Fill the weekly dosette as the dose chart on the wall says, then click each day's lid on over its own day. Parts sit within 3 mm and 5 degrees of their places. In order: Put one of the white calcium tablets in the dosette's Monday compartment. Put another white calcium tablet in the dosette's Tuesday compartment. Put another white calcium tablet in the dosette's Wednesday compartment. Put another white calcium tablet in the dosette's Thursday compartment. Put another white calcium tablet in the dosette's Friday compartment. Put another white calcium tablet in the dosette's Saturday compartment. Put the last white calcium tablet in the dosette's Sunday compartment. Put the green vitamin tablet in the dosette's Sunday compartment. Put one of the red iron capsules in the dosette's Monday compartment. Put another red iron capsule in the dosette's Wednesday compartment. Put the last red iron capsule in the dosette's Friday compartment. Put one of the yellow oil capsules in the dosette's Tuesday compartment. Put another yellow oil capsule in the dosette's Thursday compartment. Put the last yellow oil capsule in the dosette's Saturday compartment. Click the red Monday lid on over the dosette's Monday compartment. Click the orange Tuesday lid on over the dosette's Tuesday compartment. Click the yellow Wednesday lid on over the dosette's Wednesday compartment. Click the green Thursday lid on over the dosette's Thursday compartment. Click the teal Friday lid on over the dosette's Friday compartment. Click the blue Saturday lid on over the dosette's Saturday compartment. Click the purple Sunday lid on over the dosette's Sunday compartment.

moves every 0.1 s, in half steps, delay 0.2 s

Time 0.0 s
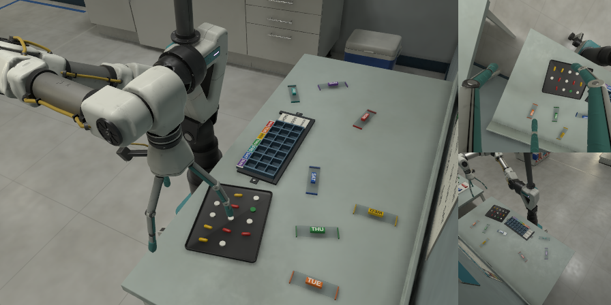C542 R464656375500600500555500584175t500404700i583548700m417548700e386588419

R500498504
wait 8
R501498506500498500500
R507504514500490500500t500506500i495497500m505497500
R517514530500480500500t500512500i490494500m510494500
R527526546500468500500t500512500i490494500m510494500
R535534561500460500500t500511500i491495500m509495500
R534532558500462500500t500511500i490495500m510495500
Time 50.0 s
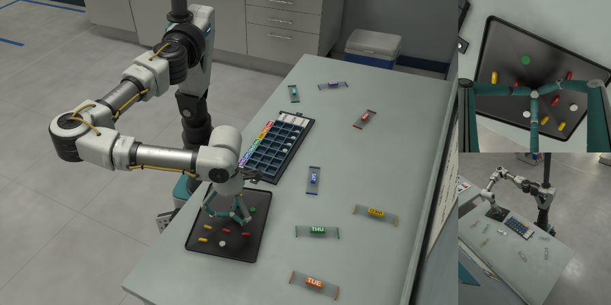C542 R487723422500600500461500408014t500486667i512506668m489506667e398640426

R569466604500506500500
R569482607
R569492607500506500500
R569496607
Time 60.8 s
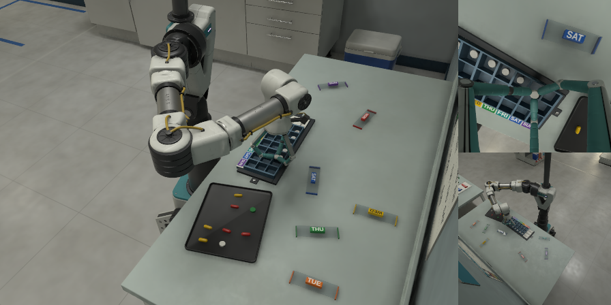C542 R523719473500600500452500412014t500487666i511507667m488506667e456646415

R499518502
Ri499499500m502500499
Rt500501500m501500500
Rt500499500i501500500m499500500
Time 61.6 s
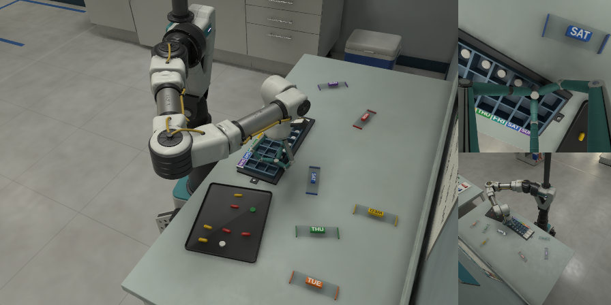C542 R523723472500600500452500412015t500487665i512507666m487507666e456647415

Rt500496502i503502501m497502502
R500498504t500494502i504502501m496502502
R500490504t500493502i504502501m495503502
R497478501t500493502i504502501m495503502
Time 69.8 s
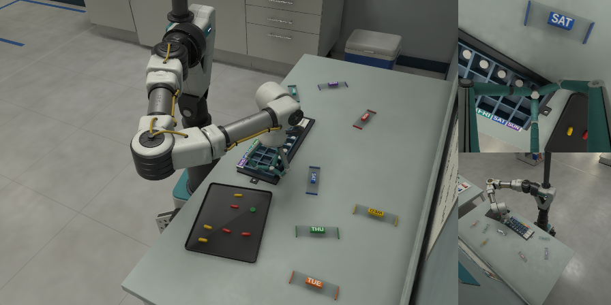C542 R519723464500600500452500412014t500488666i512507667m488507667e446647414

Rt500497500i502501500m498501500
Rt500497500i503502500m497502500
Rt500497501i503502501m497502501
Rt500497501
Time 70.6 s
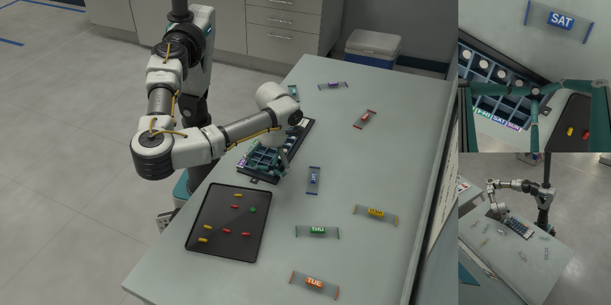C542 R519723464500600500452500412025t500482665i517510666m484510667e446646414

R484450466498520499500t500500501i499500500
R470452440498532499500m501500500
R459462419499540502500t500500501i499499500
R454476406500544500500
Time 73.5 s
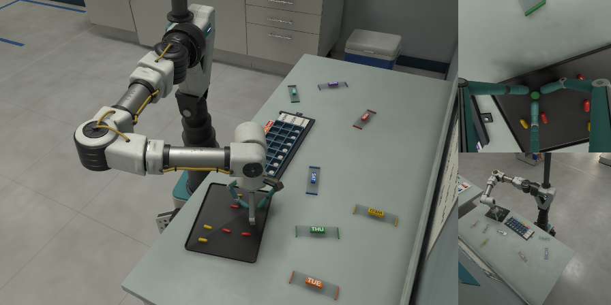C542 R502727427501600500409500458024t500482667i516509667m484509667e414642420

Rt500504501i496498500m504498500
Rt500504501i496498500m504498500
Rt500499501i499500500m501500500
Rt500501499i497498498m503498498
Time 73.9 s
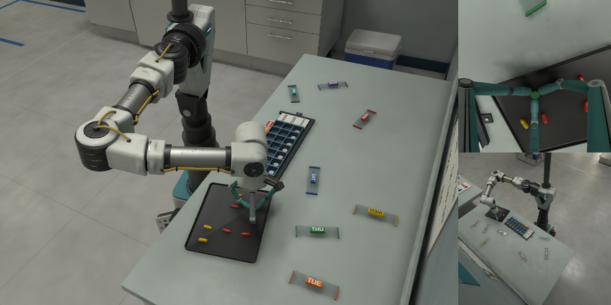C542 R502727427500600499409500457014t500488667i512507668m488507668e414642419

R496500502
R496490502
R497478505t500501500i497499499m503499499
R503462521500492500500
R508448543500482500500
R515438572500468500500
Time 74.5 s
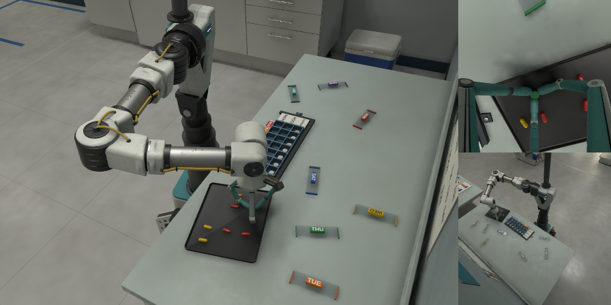C542 R502727427500600499409500457013t500487667i512506667m488506667e414642419

R519434596500460500500
R524446611500456500500
R524464618500454500500
R526482619500454500500
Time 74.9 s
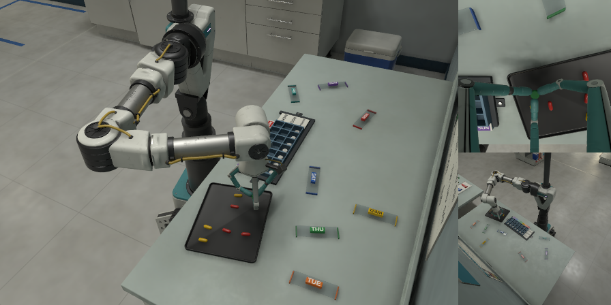C542 R504719436500600499416500446013t500487667i512506667m488507667e417642419

R524492618502454501500e582504484
R521498611501454503500
R520500598502458501500
R514506578500464500500
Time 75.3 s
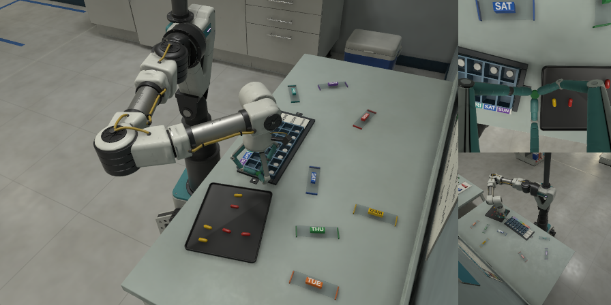C542 R508714456500600499434500425013t500488667i512506667m488507667e432643415

R511512557500472500500
R506518535500482500500
R502520518
R499516509
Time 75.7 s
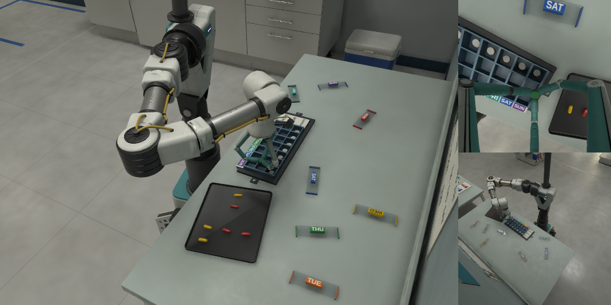C542 R511715466500600499448499415013t500488667i512506667m488507667e440644414

hold
hold
hold
hold
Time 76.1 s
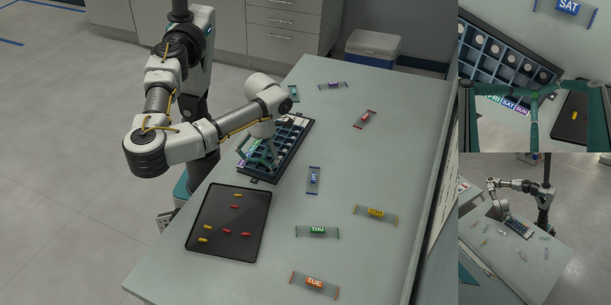C542 R511718468500600499452499413013t500488667i512506667m488507667e442645414

R498508503
R498520503501498498500
R498526503
R498526503
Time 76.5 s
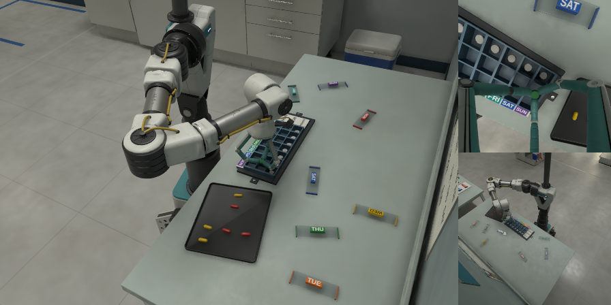C542 R511719469500600499451499413013t500488667i512506667m488507667e442645414

R499516502500500500500
Ri498499499m502500499
R499502502t500501500i499500500m501500500
Rt500499500i501500500m499500500
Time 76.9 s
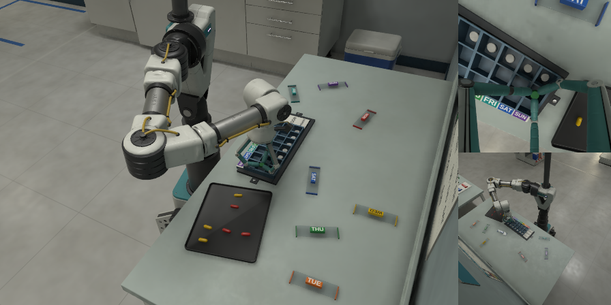C542 R511723469500600500452500412013t500488666i512506667m488507667e441646414

Rt500498500i501501500m499501500
Rt500497500i502501500m498501500
Rt500496501i503502501m497502501
Rt500495501i503502501m497502501
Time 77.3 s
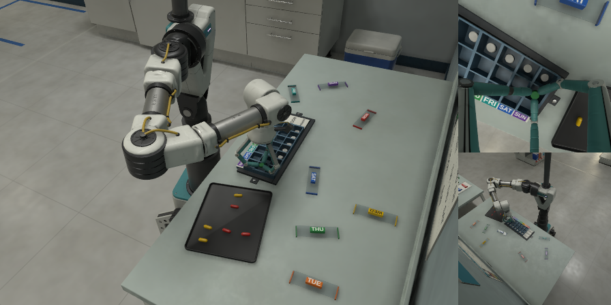C542 R511723469500600500452500412015t500487666i512507667m487507667e441646414

Rt500495502i503502501m497502501
Rt500494502i504503501m496502501
R499490502t500493503i505503501m495503501
R497478501t500493503i505503501
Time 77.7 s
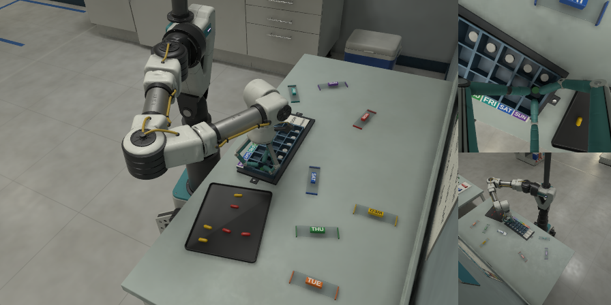C542 R511723469500600500452500412020t500484665i514508667m485509667e441646414

R488462485500496500500t500494503
R477450466500494500500t500501500i499500500m501500500
R462454437500490500500t500503499i498499500m502499500
R450464415500486500500
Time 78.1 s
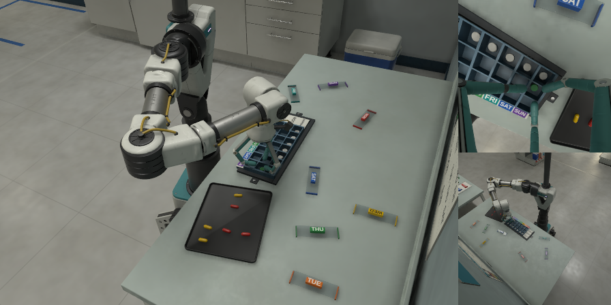C542 R510720467500600500453500412033t500477669i519511668m481511668e441645414

R441478403500484500500
R436488397500482500500
R435494394500482500500
R437498395500482500500e390496538
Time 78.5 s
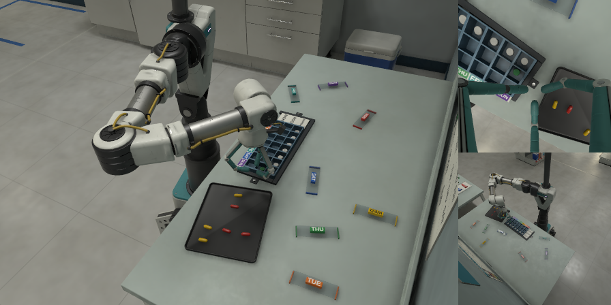C542 R503715455500600500459501409028t500480668i517510667m482510668e425643416

R440502402497484501500e401496539
R447508413497486501500
R456520431497488501500
R469528452500490500500
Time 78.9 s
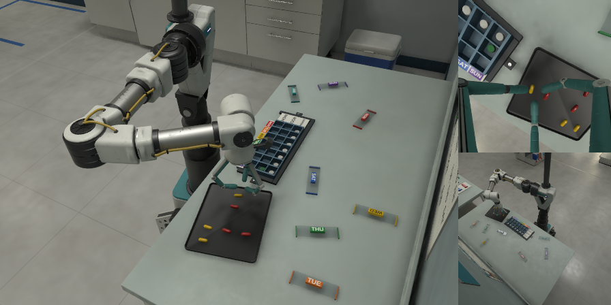C542 R492715437500600500469501405028t500480668i517510667m483510668e404641423

R482532472
R491528487500496500500
R495518497
hold
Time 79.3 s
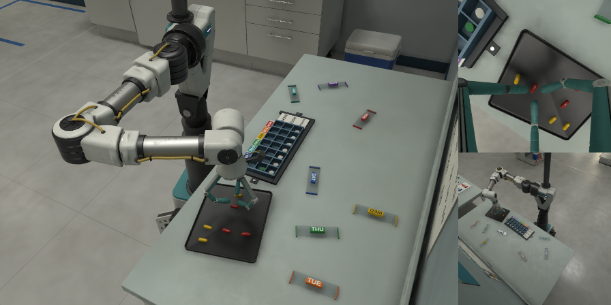C542 R489720430500600501473501404028t500480668i517510667m483510668e400641426

R498502503
hold
hold
hold
R500512504
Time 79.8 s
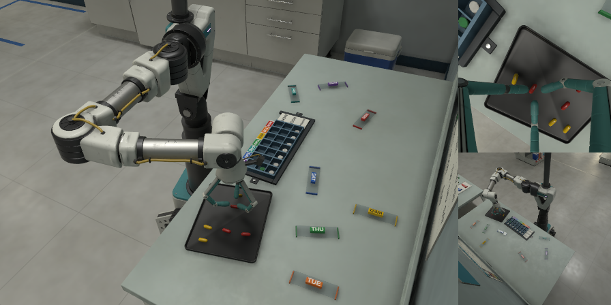C542 R488721430500600500473501404028t500480668i517510667m483510668e400641426

R498528503497500501500
R498538503
R498536503
R498524503
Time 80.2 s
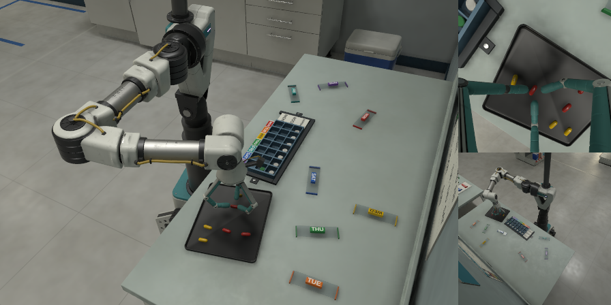C542 R488724430500600500473500404028t500480668i517510667m483510668e400641426

hold
hold
Rt500502501i498498500m502499500
Rt500504501i496497500m504497500
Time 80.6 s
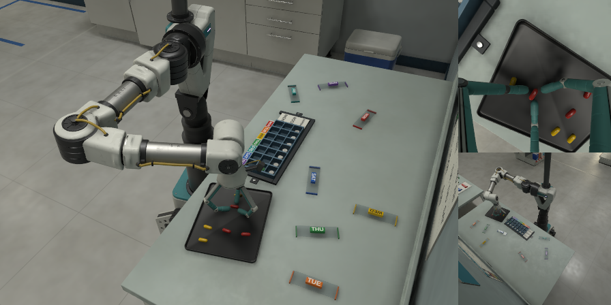C542 R488727430500600499473499404027t500481666i517510667m483510667e401641425

Ri496497500
Rt500504501i496498500m504498500
Rt500504501i496498500m504498500
Ri496498500m504498500
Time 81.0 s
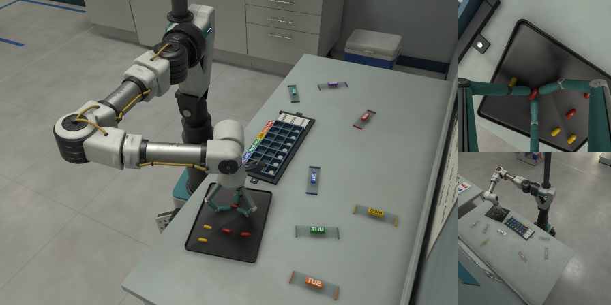C542 R488727430500600499473499404018t500485666i513507667m486508667e401641425

Rt500498501i499500500m500500501
Rt500501500i498499499m502499499
R499500502
R499492502m502499499
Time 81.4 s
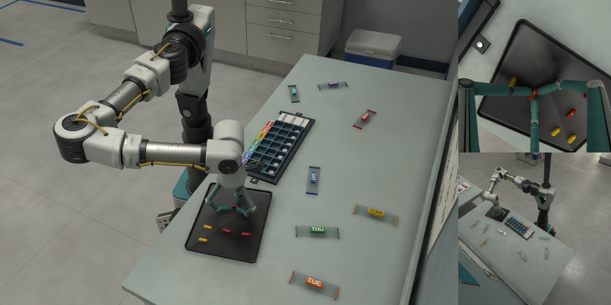C542 R488727430500600499473499404013t500487666i511506667m489506667e401641425

R501478506i498498499
R510462521500502500500m502498499
R522446543500504500500t500503499
R539438573500506500500
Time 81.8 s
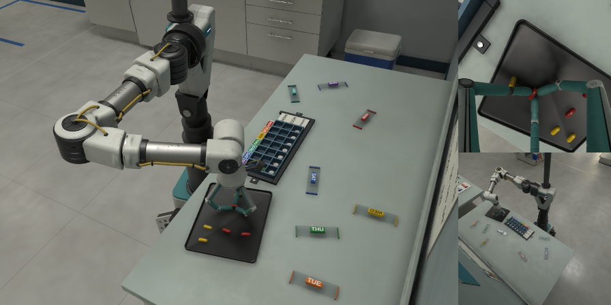C542 R488726430500600499473499404011t500487667i510506667m490506667e401640425

R552436596500506500500
R559448612500508500500
R563464617500508500500
R563482619500508500500
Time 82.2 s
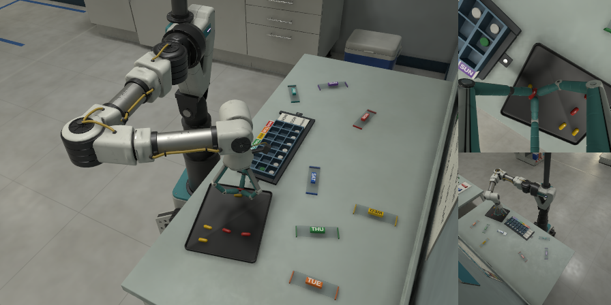C542 R494717441500600499470499405010t500488667i510506667m490506667e406641423

R563492619500508500500
R563496619500508500500e638508475
R563498619503510499500
R563496619503510499500
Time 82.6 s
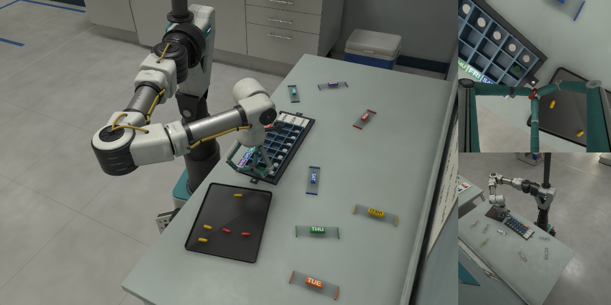C542 R505715458500600499466499406010t500488667i510506667m490506667e425643416

R563498619503510499500
R563498619500508500500t500503498i500498500m500498500
R565498621500508500500e660504525
R565498621500508500500
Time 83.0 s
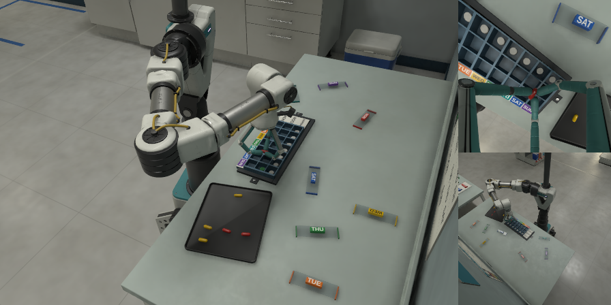C542 R515714477500600500461500408010t500488667i510506667m490506667e449644414

R563498619501508498500
R563498619501508498500
R562498618501508498500
R559498612501508498500
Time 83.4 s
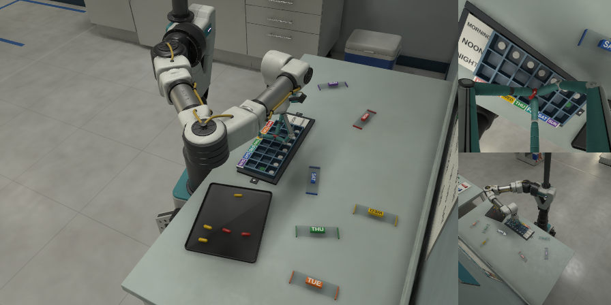C542 R525714495500600500457499410011t500488666i510506667m490506667e476645419

R552500600501508498500e605500563
R540506578
R528514556500506500500
R516520534
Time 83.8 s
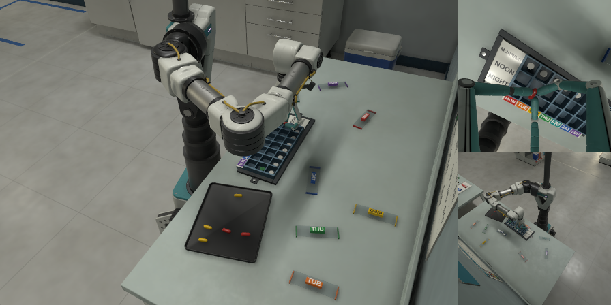C542 R534715511500600500453500411011t500488666i510506667m490506667e497646429

R507522519
R502516508
hold
hold
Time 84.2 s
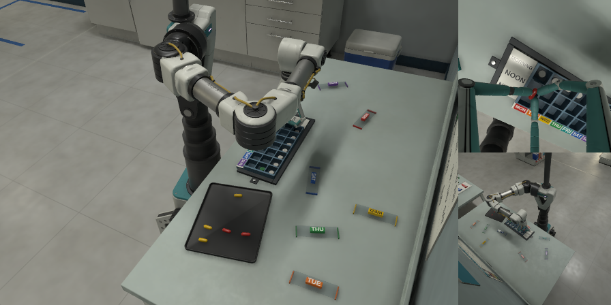C542 R537718516499600500452500412011t500488666i510506667m490506667e505647435

hold
hold
R497510501498498499500
R497520501
R497528501
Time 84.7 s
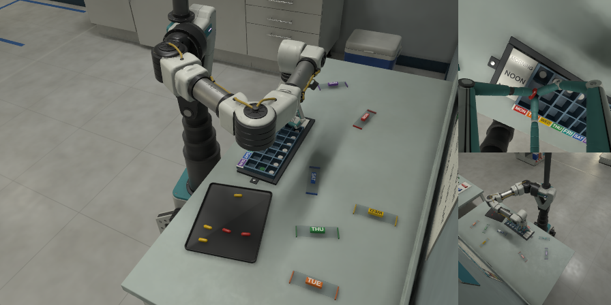C542 R537719516500600500452500412011t500488666i510506667m490506667e505648435

R497526501
hold
R499508502t500501499
Rt500501500i500499500m500499500
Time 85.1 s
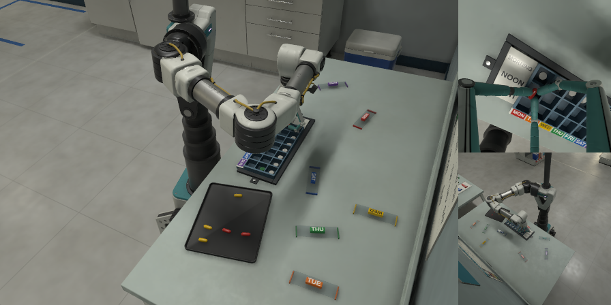C542 R537723516500600499452499412010t500489666i510506668m490506667e504649435

Rt500499500i500501500m499500500
Rt500499500i501501500m499501500
Rt500498500i502501501m498502501
Rt500498500i504502501m497502501
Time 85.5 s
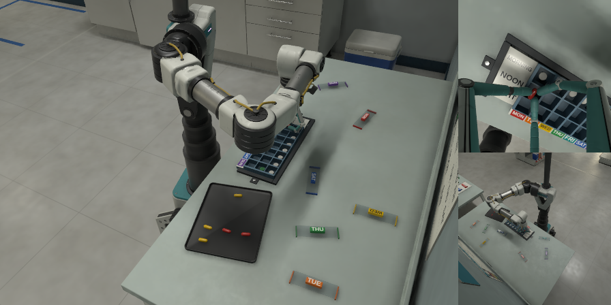C542 R537723516500600499452499412012t500487666i510506666m489506666e504650435

Rt500496500i506503502m495503502
Ri506503502m494503502
Rt500497500i505503502m495503502
Ri505503502m495503502
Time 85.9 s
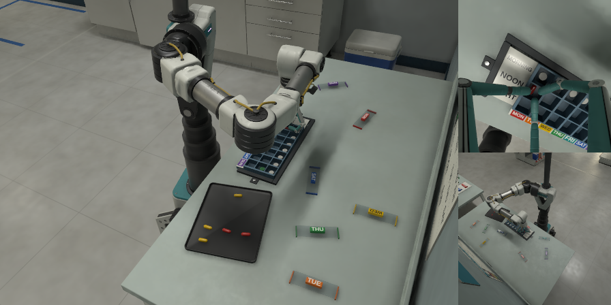C542 R537723516500600499452499412017t500485666i513507666m487507666e504650435

Rt500496501i507504502m494504502
R498492503t500495502
R497480498t500494502i506503502m495503502
R490464482500496500500t500495503m496502502
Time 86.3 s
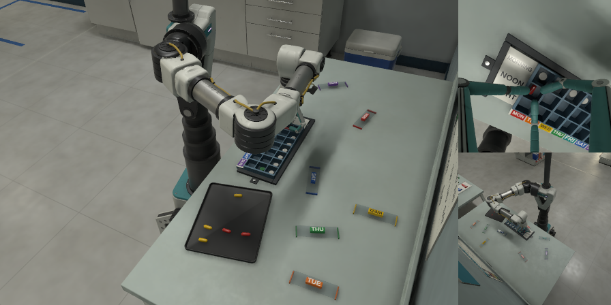C542 R537723516500600499452499412025t500482666i517510667m483510667e504650435

R482452455500494500500t500500501i499500499m501499499
R469452423500492500500t500504499i495497498m504497498
R458460395500490500500t500501499i499500499m501499499
R452476379500488500500t500503499i497498499m503498499
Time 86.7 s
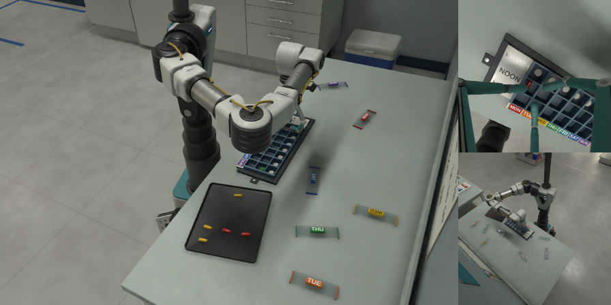C542 R536718512500600499454500411033t500478668i520512668m480511668e502648433

R449486369500486500500t500500501i499499500m501500500
R450494368500486500500e333490438
R450496368500486500500t500499500i500500501m500500501
R449498369499488502500
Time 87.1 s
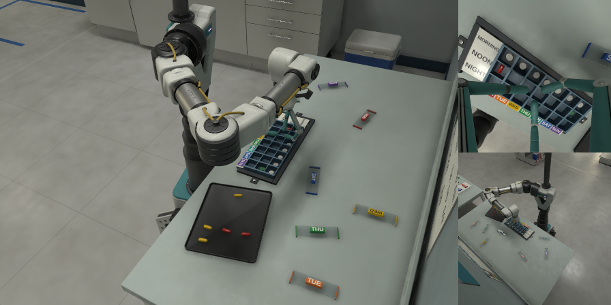C542 R529714494501600500460500408027t500480668i517510667m483510667e482646422

R449496369497488501500
R447496368497488501500
R448496367498486499500
R448498367500486500500
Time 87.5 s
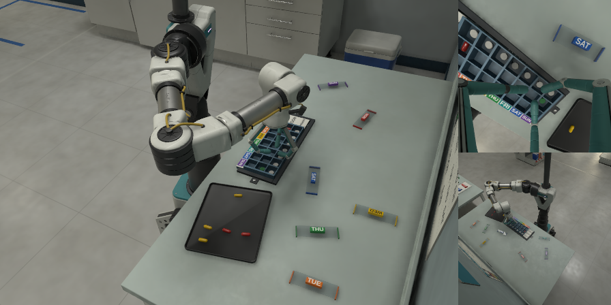C542 R520714470500600500467500406027t500480667i518510668m483510668e451644414

R448498367500486500500
R448498367499488502500
R450496368497488501500
R450496368497488501500
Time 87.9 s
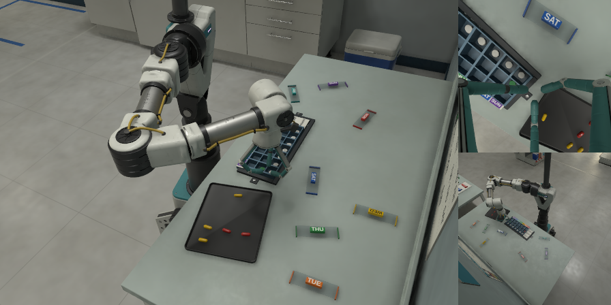C542 R513714452501600501473501404027t500480667i518510668m483510668e434644415

R450498368497486501500
R448496367498486499500
R450498368498486499500
R452502376498488499500
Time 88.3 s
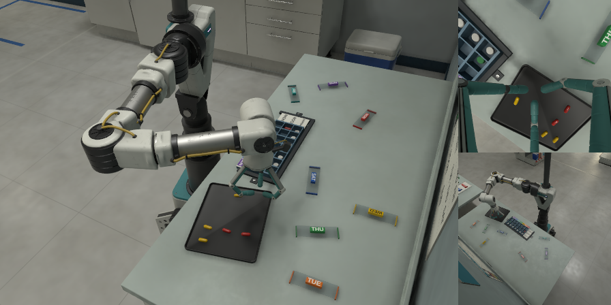C542 R506714431500600500480500402027t500480667i518510668m483510668e419642418

R457508389497488501500
R465518413497490501500e476504508
R475528439499492502500
R485532464
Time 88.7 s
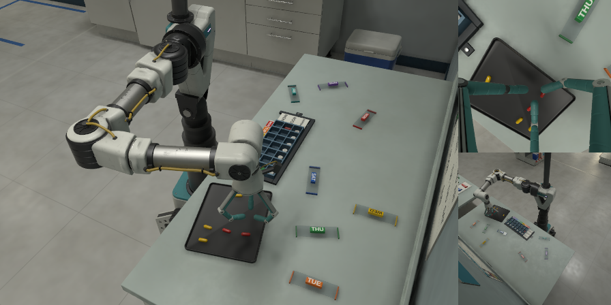C542 R498715412501600500487500401027t500480667i518510668m483510668e410641421

R493528486
R497518498
R499508502498500499500
hold
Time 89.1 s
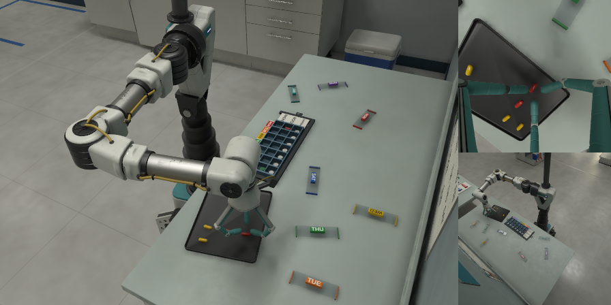C542 R496720405500600500489500401027t500480667i518510668m483510668e408642422

hold
hold
R498514503
R497530505500502500500
R495540504
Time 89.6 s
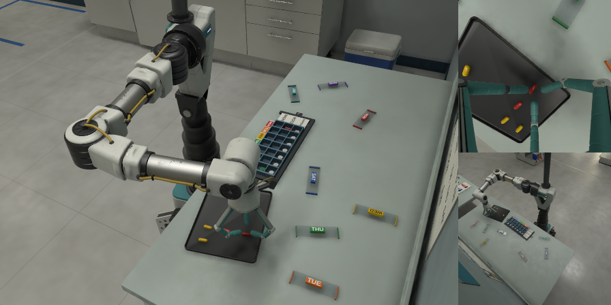C542 R496721405500600500489500401027t500480667i518510668m483510668e408642422

R498536503
R498524503
hold
hold
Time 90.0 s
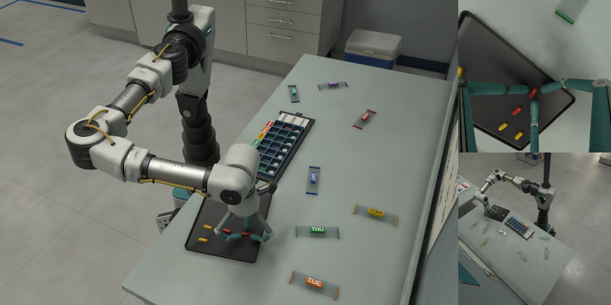C542 R496727405500600500488500401027t500480667i518510668m483510668e408642422

Rt500502501i497499500m503499500
Rt500504501i496498500m504498500
Ri496497500m504498500
Rt500504501i496497500m504497500
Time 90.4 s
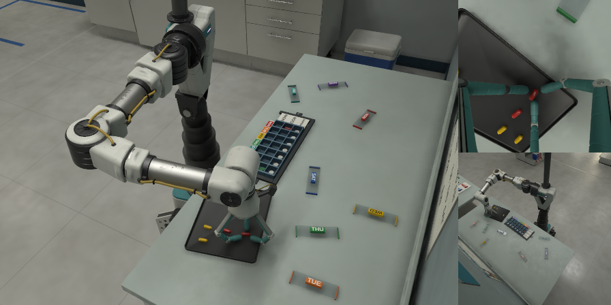C542 R496727406500600500488500401026t500481667i517510667m484510667e408642422

Rt500504501i496497500m504497500
Rt500504501i496498500m504498500
Rt500499501i499500500m501500500
Rt500501499i497499498m502498498
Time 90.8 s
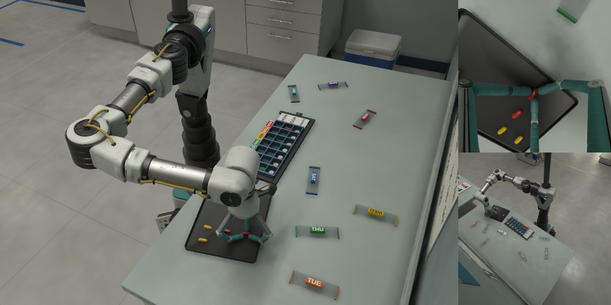C542 R496727406500600500488500401012t500487667i511506668m489506667e408642422

R498500499
R497490501i498498499m502498499
R500478504
R505462522500502500500
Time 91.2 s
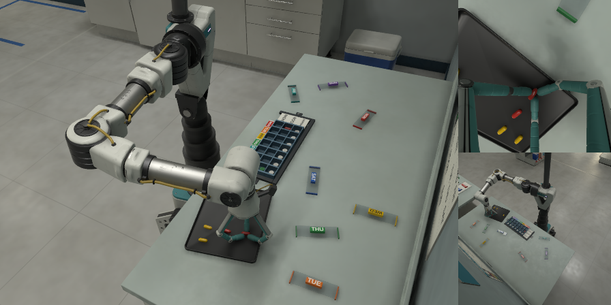C542 R496727406500600500488500401011t500487666i510506667m490506666e408642422

R515448547500506500500
R526436578500510500500
R533434604500512500500
R539446620500514500500
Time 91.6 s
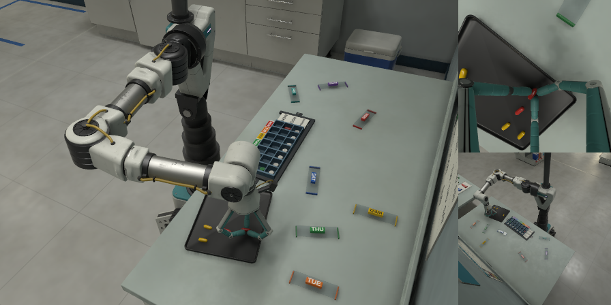C542 R496723408500600500487500401010t500487666i509506667m491505666e408642422

R541464629500514500500
R541482631502514501500
R540490630502514501500t500503499i500498500m500499500
R540496630502514501500
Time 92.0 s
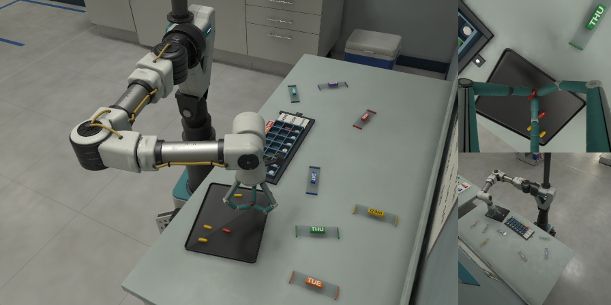C542 R503715427501600499479499402010t500487666i509506667m491505666e415642419

R541496629500514500500e584506480
R541498631500514500500e593504481
R541498631500514500500e602502485
R541498631500514500500e610502488
